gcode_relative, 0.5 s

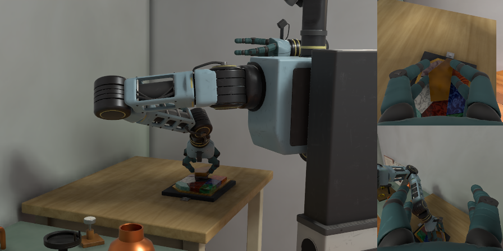R 335 32 427, 22 97 -7, 95 -20 23, 112, tips 19 -66 131, 19 66 131, -19 66 131, -19 -66 131. L 430 121 70, 60 -35 -72, -51 -86 0, 36, tips 19 26 131, 19 -26 131, -19 -29 131, -19 29 132. Base. Camera -1039 833 464, 90 -41 -16, -41 -91 1

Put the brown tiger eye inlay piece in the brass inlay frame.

T2 G91 G1 X-1.5 Y0.7 Z-1.5 A0.0 B0.0 C0.0 S40.2
T2 M100 (thumb) 0.0 2.8 0.0
T2 M100 (index) 0.0 -2.5 0.2
T2 M100 (middle) 0.0 0.6 -1.3
T2 M100 (ring) 0.0 -1.0 -1.2
